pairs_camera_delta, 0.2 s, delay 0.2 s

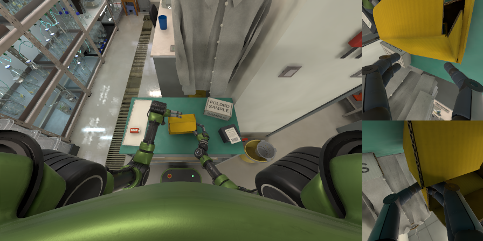R 111 29 926, -39 -79 47, -92 30 -26, 0, tips 0 -7 144, 12 6 146, -12 8 146. L -47 -35 877, 59 15 79, -80 -1 60, 90, tips 0 54 145, 12 -53 146, -12 -53 147. Base. Head 0 63. Camera 931, 0 -45 -89

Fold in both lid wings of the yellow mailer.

R: position x=+0 y=+0 z=+1 rotation rx=+0.1 ry=-0.1 rz=-0.1 thumb thumb_x=+0 thumb_y=+14 thumb_z=-6 index index_x=+0 index_y=-15 index_z=-7 middle middle_x=+0 middle_y=-17 middle_z=-8 | L: position x=+32 y=-12 z=+56 rotation rx=+5.4 ry=+20.0 rz=+9.7 grip=+1 thumb thumb_x=+0 thumb_y=+1 thumb_z=+0 index index_x=+0 index_y=+0 index_z=+0 middle middle_x=+0 middle_y=+0 middle_z=+0 | base forward=+0 left=+0 turn_left=+0.0 | head pan=+0.1 tilt=+0.0
